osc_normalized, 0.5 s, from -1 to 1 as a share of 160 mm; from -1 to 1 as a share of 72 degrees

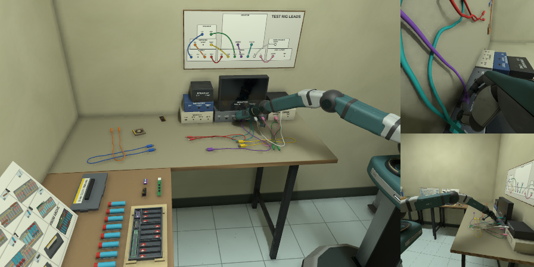R 513 -705 843, -16 -73 -67, 98 -18 -4, 7, tips 18 31 107, 18 62 109, 6 45 62. Base. Camera 948 757 1633, -11 -85 -51, -99 12 2

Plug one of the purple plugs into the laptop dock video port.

[-0.036, 0.003, 0.000, 0.000, 0.000, 0.000, 1.00, -0.004, -0.015, 0.010, 0.001, 0.015, 0.007, 0.000, 0.000, 0.000, 0.001, 0.000, 0.001]
